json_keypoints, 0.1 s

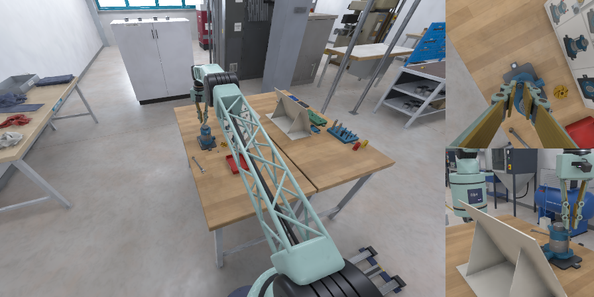R 1131 -48 173, 0 0 -100, -56 -83 0, 18. Camera 60 182 858, 70 -25 -67, -34 -94 0
{"arm": {"points": [1131.0, -47.8, 292.6, 1141.5, -32.2, 172.6, 1120.3, -63.3, 172.6]}}

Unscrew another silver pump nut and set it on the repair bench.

{"arm": {"points": [1131.0, -47.8, 293.6, 1145.4, -35.8, 173.6, 1116.5, -59.8, 173.6]}}
